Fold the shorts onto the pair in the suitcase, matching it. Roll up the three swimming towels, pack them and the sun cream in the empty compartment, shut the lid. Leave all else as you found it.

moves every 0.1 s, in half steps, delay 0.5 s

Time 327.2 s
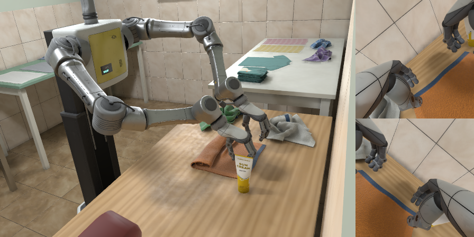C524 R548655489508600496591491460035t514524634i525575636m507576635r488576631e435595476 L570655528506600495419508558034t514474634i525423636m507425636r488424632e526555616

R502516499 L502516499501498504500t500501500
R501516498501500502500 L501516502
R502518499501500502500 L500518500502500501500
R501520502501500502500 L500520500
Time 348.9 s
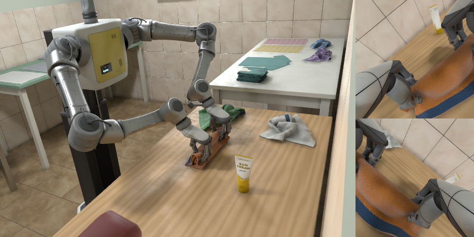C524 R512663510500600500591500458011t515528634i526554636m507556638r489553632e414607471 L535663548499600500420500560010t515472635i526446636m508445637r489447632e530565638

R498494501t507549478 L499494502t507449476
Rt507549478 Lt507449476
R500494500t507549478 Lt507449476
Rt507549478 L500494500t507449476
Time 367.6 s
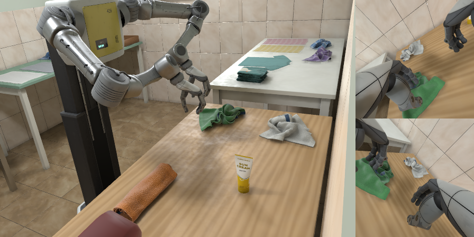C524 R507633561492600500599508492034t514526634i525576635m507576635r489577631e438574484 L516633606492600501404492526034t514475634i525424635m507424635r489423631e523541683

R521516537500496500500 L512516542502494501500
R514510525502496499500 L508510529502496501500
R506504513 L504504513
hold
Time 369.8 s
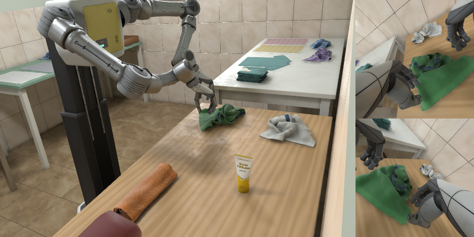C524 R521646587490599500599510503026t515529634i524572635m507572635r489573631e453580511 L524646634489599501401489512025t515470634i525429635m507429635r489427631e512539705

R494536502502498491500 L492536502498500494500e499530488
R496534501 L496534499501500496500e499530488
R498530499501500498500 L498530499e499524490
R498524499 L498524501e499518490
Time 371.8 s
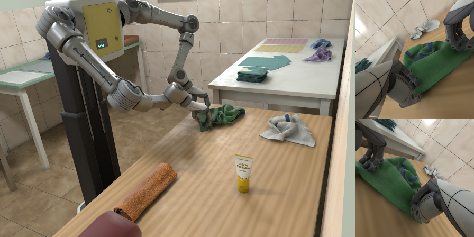C524 R518667590509600501599491505000t520553627i524561633m506559631r489565631e442595516 L519667635503600500401503512015t516465634i525433635m507435635r489433631e509559701

Ri500494500m500495500r500495500 Lt501496500i500505500m500505500r500505500
Rt501505500i500493500m500495500r500495500 Lt501495500i500505500m500506500r500505500
Rt501507499i500493499m500494499r500495500 Lt501494500i500505500m500506500r500505500
Ri500493498m500494499r500496500 Lt500498499i500506499r500505500
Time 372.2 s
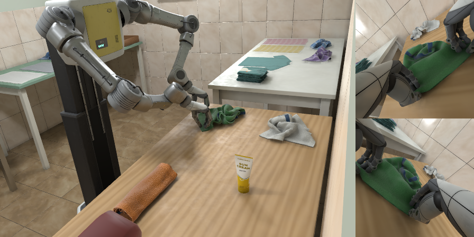C524 R518667590509600501599491505007t517540634i525563636m506563636r489561631e442595516 L519667635503600500401503512007t516463634i525438635m507440635r489439631e509559701

Rt501507498i499495498m500499499 Li500506499m499502499
Rt503523491i496487495m499494497 Lt503479493i498509496m499508496
Rt505538480i494480490m499490494 Lt505463485i495516492m499512493
Rt506545474i493475487m499488494 L496502501t507451475i494522487m499515491
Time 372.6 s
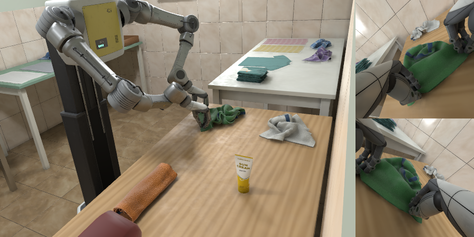C524 R518667590509600501599491505000t517544635i525558636m506557636r489556631e442595516 L519667635503600500401503512004t516463635i525442636m507444636r489444631e509559701

Rt506543474 Lt507454475i492522488m497515491
Rt505540476 Lt506455475i491520489
Rt505538477m500497498 Lt506456476i493524488
Rt505538477 Lt506456476
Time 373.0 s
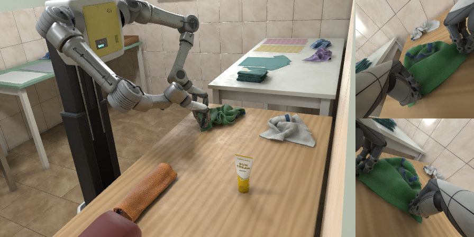C524 R518667590509600501599491505000t518546635i525554636m506553634r489552631e442595516 L519667635503600500401503512001t516463635i526446636m507446637r489449631e509559701

Rt505538477 Lt506456475m498516491
Rt505537477 Lt506455476i493525487
Rt505537477m501500500 Lt506455476
Rt505537477 Lt506455475
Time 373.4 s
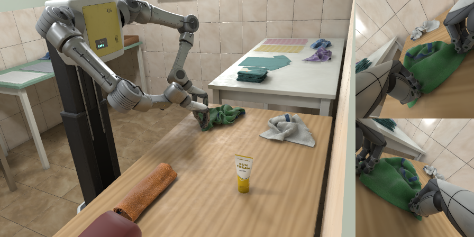C524 R518667590509600501599491505000t519552633i527556636m505544630r489552631e442595516 L519667635503600500401503512000t517460635i526444636m507446636r489449631e509559701

Rt505537477m500499500 Lt506455475
Rt505538477 Lt506455475
Rt505538477 Lt506455475
Rt505538477 Lt506455475
Rt505538477 Lt506455475
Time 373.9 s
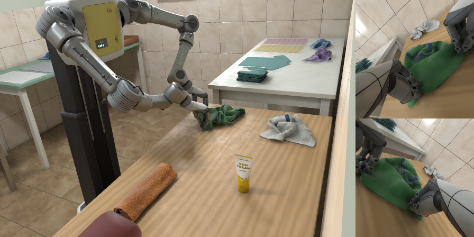C524 R518667590509600501599491505000t519552633i527557636m505543629r489551631e442595516 L519667635503600500401503512000t517460635i526444636m507446636r489449631e509559701

Rt505538477 Lt506455475
Rt505538477 Lt506455475
Rt505537478i491473487 Lt506455475
Rt502523487i495484494m501507502r500506501 Lt506455475
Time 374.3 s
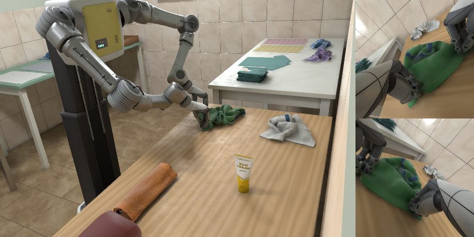C524 R518667590509600501599491505000t519553633i527557637m505543629r489551631e442595516 L519667635503600500401503512000t517460635i526444636m507446636r489449631e509559701

R498494499t498495498i497501497m500519505r500514501 Lt506455475
R498490499t496478501i497516499m500526505r500521501 Lt506455475
R500490500t496477502i499517500m501526505r500515500 Lt506455475
R500488500t496479502i499515500m501517502r500510499 Lt506455475
R498486501r500506499 Lt506455475
R498490499 Lt506455475
R498492499r500502500 Lt506455475
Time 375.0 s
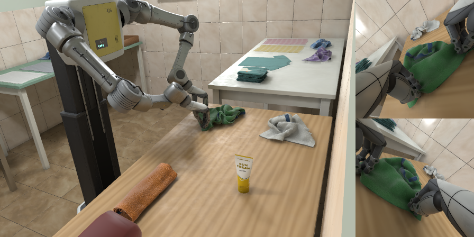C524 R518666590509600501599491505000t519552633i527558637m505549631r489557632e442594515 L519667635503600500401503512000t517460635i526444636m507446636r489449631e509559701

R498494501499498498500 Lt506455475
R497496505 Lt506455475
R498498507499496498500 Lt506455475
R498498509501496496500 Lt506455475
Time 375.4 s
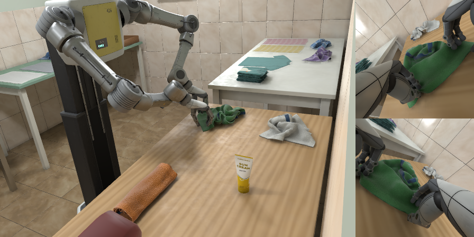C524 R518664590509600501599491505029t515529635i525574636m506574635r489573631e442594515 L519667635503600500401503512000t517460635i526444636m507446636r489449631e509559701

Re504498501 Lt506455475
R499500502499498498500 Lt506455475
R498502501 Lt506455475
R498506501 Lt506455475
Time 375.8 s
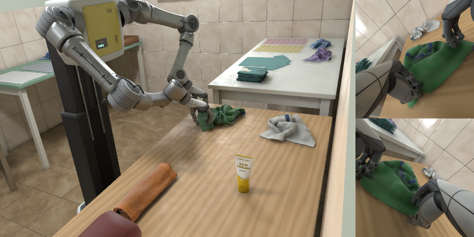C524 R518663590509600501599491506033t515526635i524576635m506575635r489576631e442594515 L519667635503600500401503512000t517460635i526444636m507446636r489449631e509559701

R498508499 Lt506455475
R498510499 Lt506455475
R498510499 Lt506455475
R498508501 Lt506455475
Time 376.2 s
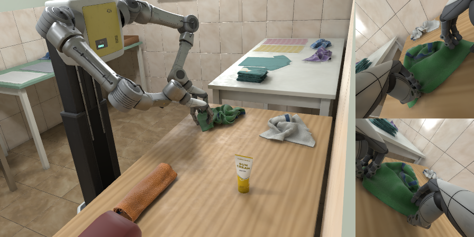C524 R518663592512599501599488509033t515526635i524576635m506575635r489576631e443593515 L519667635503600500401503512000t517460635i526444636m507446636r489449631e509559701

R498506501 Lt506455475
R498504499 Lt506455475
R498502499 Lt506455475
Lt506455475
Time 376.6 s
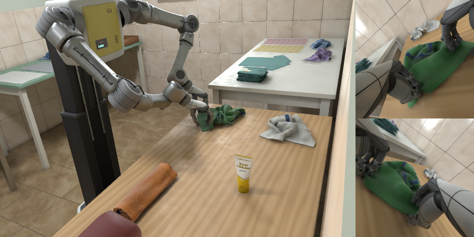C524 R518665592512599501599488509033t515526635i524576635m506575635r489576631e442594516 L519667635503600500401503512000t517460635i526444636m507446636r489449631e509559701

Ri501500500 Lt506455475
Lt506455475
Rt500502499i500499500 Lt506455475
Rt501505500i500496500m500496500r500496500 Lt506455475
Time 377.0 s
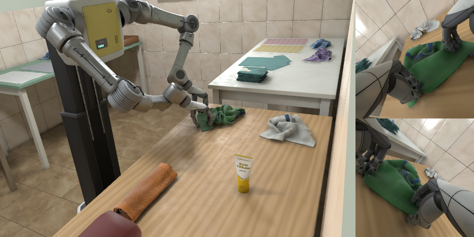C524 R518667592512599501599488509033t515526635i524576635m506575635r489576631e442595516 L519667635503600500401503512000t517460635i526444636m507446636r489449631e509559701

Rt501506500i500495500m500495500r500495500 Lt506455475
R498500501502500499500i500495500r500495500 Lt506455475
R498500501501500498500t501504500i500495500m500495500r500495500 Lt506455475
Rt501504500i500495500m500495500r500495500 Lt506455475
R498500499499500498500t501504500i500495500m500495500r500495500 Lt506455475
Rt501505500i500495500m500495500r500495500 Lt506455475
R498500499501500496500t501505500i500495500m500495500r500495500 Lt506455475
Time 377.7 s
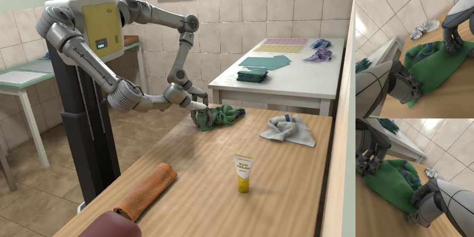C524 R518667592512599501599488509024t515531634i525571635m506572635r489572631e442595516 L519667635503600500401503512000t517460635i526444636m507446636r489449631e509559701

Rt501505500i500495500m500495500r500495500 Lt506455475
R498500499501500496500t501505500i500494500m500495500r500495500 Lt506455475
R498500499501500496500t501505500i500494500m500495500r500495500 Lt506455475
R498500499501500496500t501505500i500493500m500495500r500495500 Lt506455475
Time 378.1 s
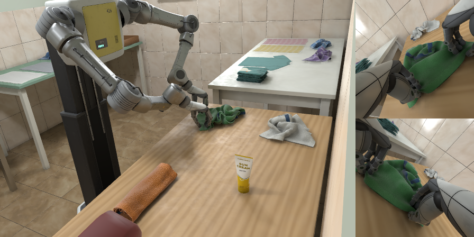C524 R518667592513599501599487509014t516535634i525565636m506566635r489566631e441596516 L519667635503600500401503512000t517460635i526444636m507446636r489449631e509559701

Rt501506500i499492499m500494500r500495500 Lt506455475
R498502499t501503499i499492498m500493499r500495500 Lt506455475
Ri499496499m500492499r500495500 Lt506455475
Rt502519494i497489496m500494496r500497500 Lt506455475
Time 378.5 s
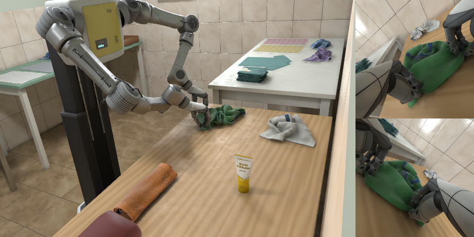C524 R518667592516599502598484509004t517540635i525560636m506560636r489560631e440596516 L519667635503600500401503512000t517460635i526444636m507446636r489449631e509559701

Rt505535486i495481492m499491494 Lt506455475
Rt507549475i492474487m498487491 Lt506455475
Rt507548474i494472486m498485492 Lt506455475
Rt507548474m501487493 Lt506455475
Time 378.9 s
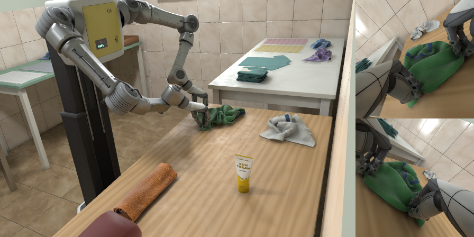C524 R518667592517598502598482509002t516539636i526556636m507557637r489554632e439597516 L519667635503600500401503512000t517460635i526444636m507446636r489449631e509559701

Rt507546474 Lt506455475
Rt507545474 Lt506455475
Rt507546474 Lt506455475
R499498498t507546474 L498500501t506455475
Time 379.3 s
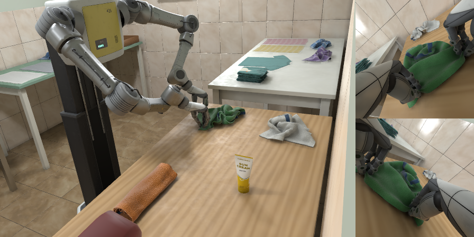C524 R518667592517598502598483509000t517540636i523558637m505555635r489551632e439597516 L519667635503600500401503512000t517460635i526444636m507446636r489449631e509559701

R501490498501502502500t507546474 L502492499498500499500t506455475
R503478497502502506500t507546474 L505478496496500499500t506455475
R505464494505502509500t507546474e523472485 L507464496496500499500t506455475
R506452492506504513500t507546474 L510452493494498500500t506455475
R511440486506506515500t507546474 L516442491492498500500t506455475e506454513
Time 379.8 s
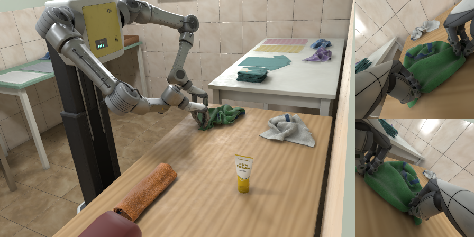C524 R518667592517598502598483509000t517542635i526557637m509555635r489551631e439597516 L519667635503600500401503512000t517460635i526444636m507446636r489449631e509559701

R512434484506506515500t507546474 L517436489494500500500t506455475
R511434482503506510500t507546474 L518434484496502499500t506455475
R511436482501506502500t507546474e519466480 L520434482498504499500t506455475
R510436478499506498500t507546474e516466477 L518434478499506498500t506455475
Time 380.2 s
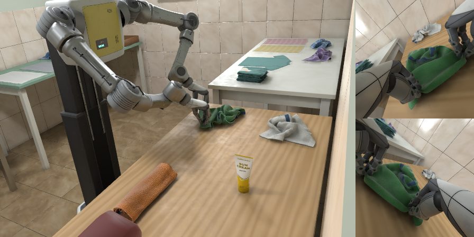C524 R519662591512599504599488507000t517542635i526557637m509555635r489551631e442594514 L520661635504600497401504512000t517460635i526444636m507446636r489449631e509556703

R509436474499506498500t507546474e514468475 L517436472502506499500t506455475
R508438471t507546474e511468474 L518438468500506500500t506455475
R509438466500504500500t507546474e509468474 L519438465499506498500t506455475
R509440466499506498500t507546474e507466475 L516438464499506498500t506455475
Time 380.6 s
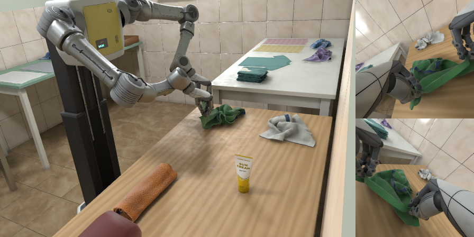C524 R521650588504600507600496502000t517542635i526557637m509555635r489551631e447586509 L524650632504600492401504511000t517460635i526444636m507446636r489449631e509546706

R509440466499506498500t507546474e507466475 L514438463499506498500t506455475
R508440462499506498500t507546474e505468474 L516440462499506498500t506455475
R508442462500506500500t507546474e504466472 L517440459501506498500t506455475
R507442460500506500500t507546474 L517440458501506498500t506455475
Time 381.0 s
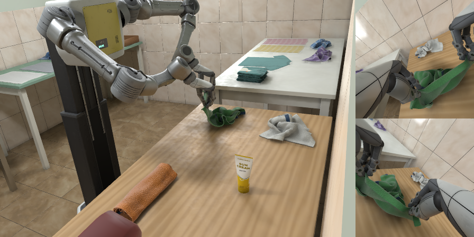C524 R524634582505600507600495498000t517542635i526557637m509555635r489551631e449579503 L530634626504600492401505516000t517460635i526444636m507446636r489449631e511537706

R507442460499506498500t507546474 L514442456499506498500t506455475
R507444460499506498500t507546474 L514444456499506498500t506455475e516468477
R507444460499506498500t507546474 L515444458499506498500t506455475e515466473
R505444461500506500500t507546474 L514444456499506498500t506455475e515466473
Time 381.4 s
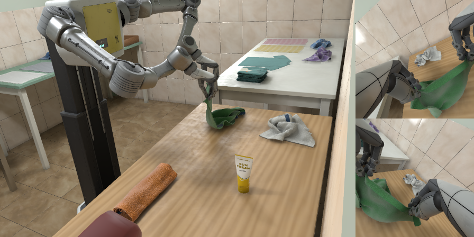C524 R527622574507600506600493493000t517542635i526557637m509555635r489551631e450572497 L534621617505600491402506521000t517460635i526444636m507446636r489449631e513529704

R506446457499506498500t507546474 L512446457499506498500t506455475e513474473
R504446457499506498500t507546474 L512446455499506498500t506455475e513476473
R502448456499506498500t507546474 L511446453499506498500t506455475e514474469
R500446452499506498500t507546474 L510446449499506498500t506455475
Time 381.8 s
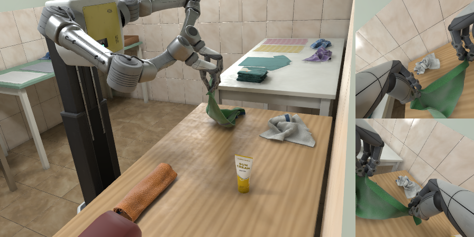C524 R529609565508599506599492489000t517542635i526557637m509555635r489551631e450565490 L538608608506599491404508525000t517460635i526444636m507446636r489449631e516523699

R500448450499506498500t507546474 L509448447499506496500t506455475
R500450450499508498500t507546474 L508448448499506496500t506455475
R500448450499508498500t507546474e488460472 L507448446499506498500t506455475
R497450449499506498500t507546474e486462473 L509450445499506498500t506455475
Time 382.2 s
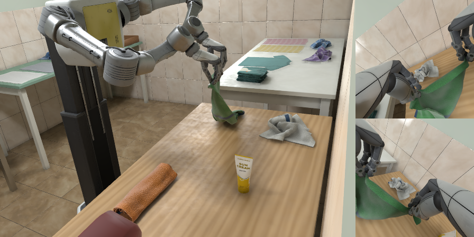C524 R531598556510599506598491484000t517542635i526557637m509555635r489551631e449558485 L541597598506599491405509529000t517460635i526444636m507446636r489449631e519516694

R499450448499506498500t507546474e482470474 L509450445499506496500t506455475
R499450448499506498500t507546474e482468476 L509450445499506496500t506455475
R501452448499506498500t507546474 L508452443499506498500t506455475
R503454447498508499500t507546474 L513454444498506499500t506455475e507474454
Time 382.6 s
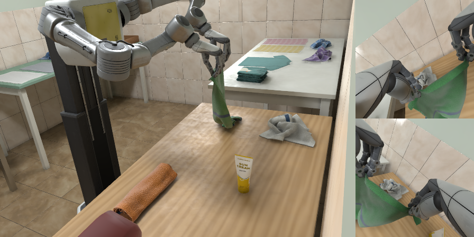C524 R531587545511599505597490479000t517542635i526557637m509555635r489551631e446551478 L544586587507599490406510534000t517459635i527444636m507446636r489449631e522510686

R504454449499508498500t507546474 L515454445497506497500t506455475
R506456450499506498500t507546474 L516456447499506496500t506455475
R508456450499506496500t507546474 L516458449499508498500t506455475
R511458453499506496500t507546474 L519458451499506498500t506455475
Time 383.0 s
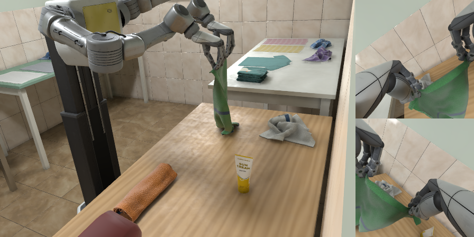C524 R532577535513599504596489475000t517542635i526557637m509555635r489551631e442543472 L547576576508599489408512537000t517459635i527444636m507446636r489449631e524505678

R514460454499506498500t507546474 L523460451499506496500t506455475
R518460455499506498500t507546474 L526462453497506497500t506455475
R522462456497506497500t507546474 L528464454497504497500t506456475e502488458
R526464455496506495500t507546474 L532464453496504495500t506456475e501488454
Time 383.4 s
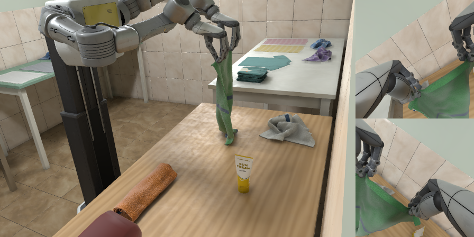C524 R534566522515599503595487470000t517543635i526557637m509555635r489551631e438537468 L551566562509599488410513542000t517459635i527444636m507446636r489449631e526499668

R528464454498506494500t507546474 L536464452498504494500t506455475
R530466454499506496500t507546474 L536466452499504496500t506455475
R534466452499504496500t507546474e512478507 L538466453497504497500t506456475
R536468454499504496500t507546474 L543470454496504495500t506456475
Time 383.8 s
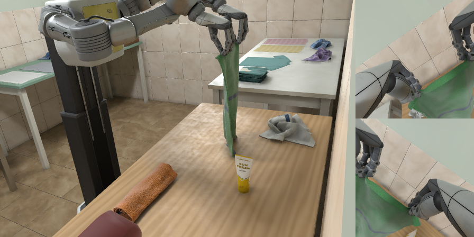C524 R537559513516599502593485466000t517543635i526557637m509555635r489551631e436532466 L556559553510599487412515546000t517459635i527444636m507446636r489449631e526496660

R537470456498506494500t507546474 L541472457496504495500t506456475
R533474463t507546474 L537476462t506456475
R527480471497504497500t507546474 L529480471497502497500t506456475
R519484480t507546474 L520484477t506456475
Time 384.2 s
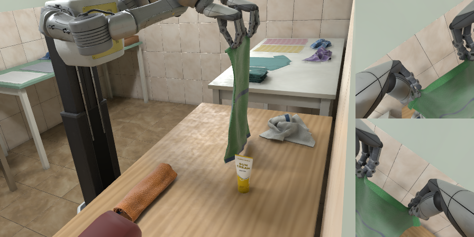C524 R545551501519598500591482462000t517543635i526557637m509555635r489551631e437528466 L566550540512598486414517548000t517459635i527444636m507446636r489449631e526493650

R511488488t507546474 L513488488499502496500t506456475e497500476
R503492495t507546474 L505492496t506456475
R498496501499502498500t507546474 L498496501t506456475
Rt507546474 Lt506456475
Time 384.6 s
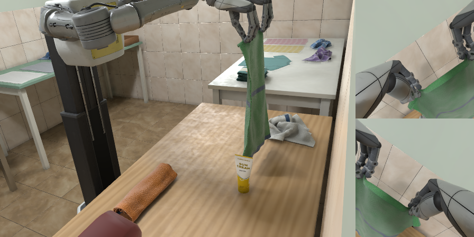C524 R554545492521598499589480460000t517543635i526557637m509555635r489551631e440524468 L575545530513598484416520550000t517459635i527444636m507446636r489449631e526493641

Rt507546474 Lt506456475
Rt507546474 Lt506456475
Rt507546474 Lt506456475
R497498503t507546474 L497500505t506456475
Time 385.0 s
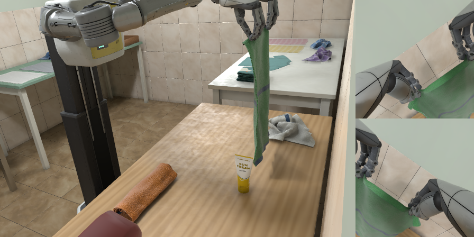C524 R557543489522598498589479459000t517543635i526557637m509555635r489551631e441523469 L578543528515597483417521551000t517459635i527444636m507446636r489449631e525493637

Rt507546474 Lt506456475
Rt507546474 Lt506456475
Rt507546474 Lt506456475
Rt507546474 Lt506456475
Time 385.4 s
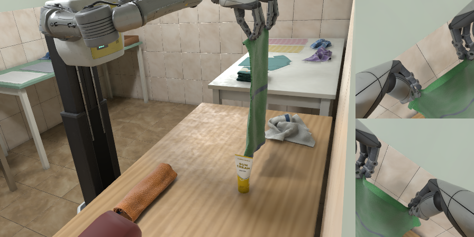C524 R557543489522597497589479459000t517543635i526557637m509555635r489551631e441523469 L578543528515597483417522551000t517459635i527444636m507446636r489449631e526493637

Rt507546474 Lt506456475
Rt507546474 Lt506456475
Rt507546474 Lt506456475
Rt507546474 Lt506456475
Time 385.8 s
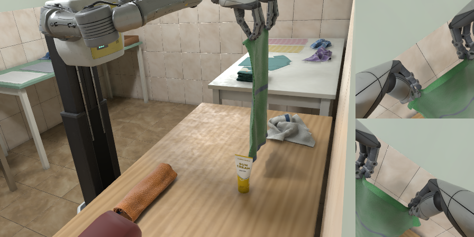C524 R557543489522597497589479459000t517543635i526557637m509555635r489551631e441523469 L578543528515597483417522551000t517459635i527444636m507446636r489449631e526493638

Rt507546474 Lt506456475
Rt507546474 Lt506456475
Rt507546474 Lt506456475
Rt507546474 Lt506456475
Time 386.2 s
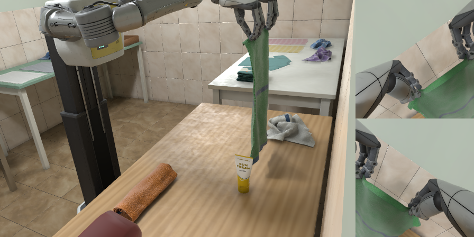C524 R557543489522597497589479459000t517543635i526557637m509555635r489551631e441523469 L578544528515597483417522551000t517459635i527444636m507446636r489449631e526493638

Rt507546474 Lt506456475
Rt507546474 Lt506456475
Rt507546474 Lt506456475
Rt507546474 Lt506456475
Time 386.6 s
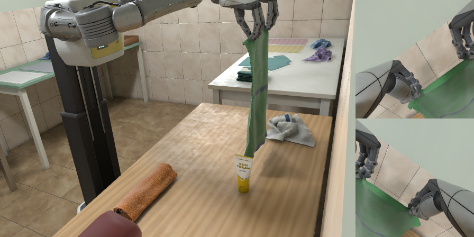C524 R557543489522597497589479459000t517543635i526557637m509555635r489551631e441523469 L578543528515597483417522551000t517459635i527444636m507446636r489449631e526493638

Rt507546474 Lt506456475
Rt507546474 Lt506456475
Rt507546474 Lt506456475
Rt507546474 Lt506456475
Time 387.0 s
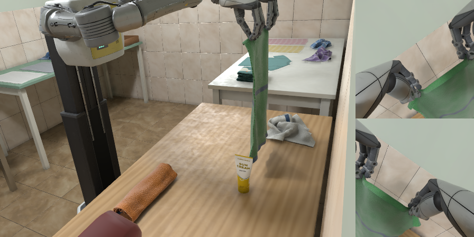C524 R557543489522597497589479459000t517543635i526557637m509555635r489551631e441523469 L578543528515597483417522551000t517459635i527444636m507446636r489449631e526493638

Rt507546474 Lt506456475
Rt507546474 Lt506456475
Rt507546474 Lt506456475
Rt507546474 Lt506456475
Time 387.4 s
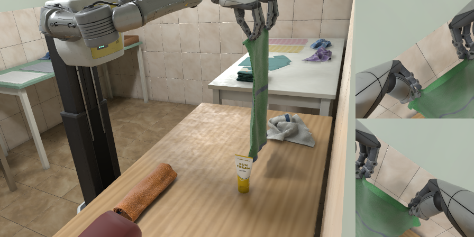C524 R557543489522597497589479459000t517543635i526557637m509555635r489551631e441523469 L578543528515597483417522551000t517459635i527444636m507446636r489449631e526493638

Rt507546474 Lt506456475
Rt507546474 Lt506456475
Rt507546474 Lt506456475
Rt507546474 Lt506456475
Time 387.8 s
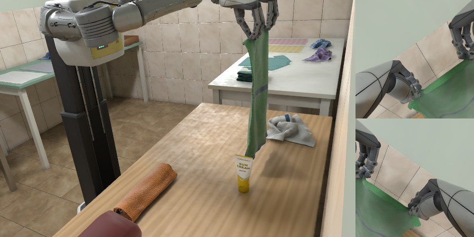C524 R557543489522597497589479459000t517543635i526557637m509555635r489551631e441523469 L578543528515597483417522551000t517459635i527444636m507446636r489449631e526493638

Rt507546474 Lt506456475
Rt507546474 Lt506456475
Rt507546474 Lt506456475
Rt507546474 Lt506456475
